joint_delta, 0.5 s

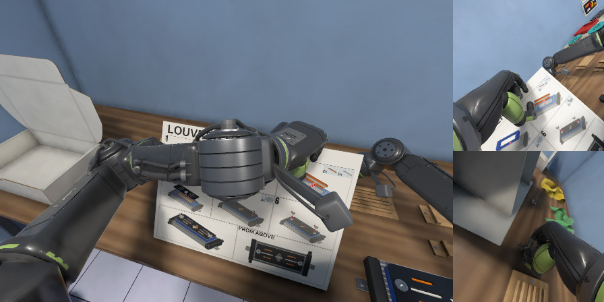R joints 70 31 -72 64 107 -67 -65, 567 -122 13, 2 7 -100, 7 100 7, 0, tips 18 38 106, 20 51 108, 6 44 66, -10 41 58, -22 40 53. L joints 74 20 -59 134 32 -95 63, 414 -40 251, 40 -25 -88, -78 42 -47, 12, tips 17 -27 107, 18 -66 108, 6 -43 74, -10 -40 66, -21 -39 59. Torso joints 329. Base. Camera 105 23 527, 73 22 -64, 28 -96 0

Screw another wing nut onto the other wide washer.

R511503504510499490514500t502517489i503483487m500501497r499502498l500502498 L500500500500500500500501t500500500i500501500m500500500r500500500l501501499 B500500500
